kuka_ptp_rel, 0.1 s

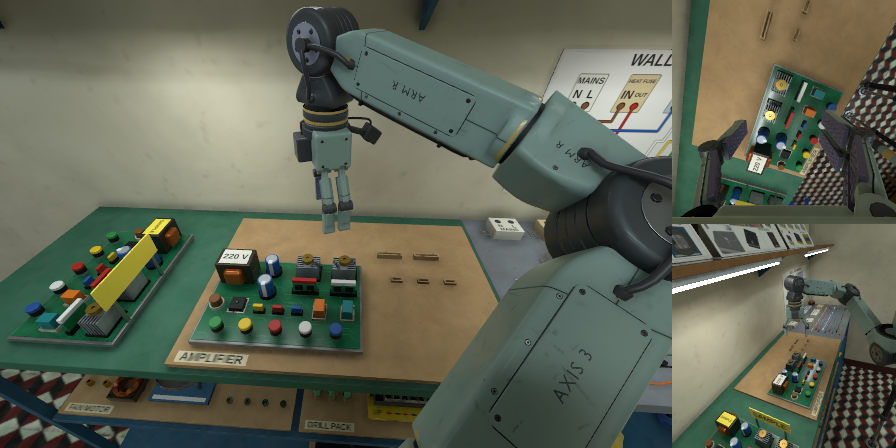R joints 53 117 -65 102 -57 105 128, 640 48 227, 1 0 -100, -93 -36 -1, 90. Torso joints 581. Base. Head 4 38. Camera 242 6 504, 79 5 -62, 7 -100 0

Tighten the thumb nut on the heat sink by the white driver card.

END
